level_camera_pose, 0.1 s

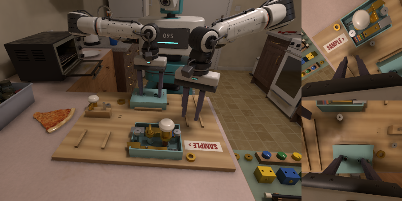R -2 361 633, 0 100 0, -97 0 22, 76. L 143 351 460, 0 100 1, -89 0 45, 35. Base. Camera 1331, 0 53 85, 100 0 0
R500590408500600500403500522076 L536588365500600501411500545035 B500500500

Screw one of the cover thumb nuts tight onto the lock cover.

R499589408 L534587365
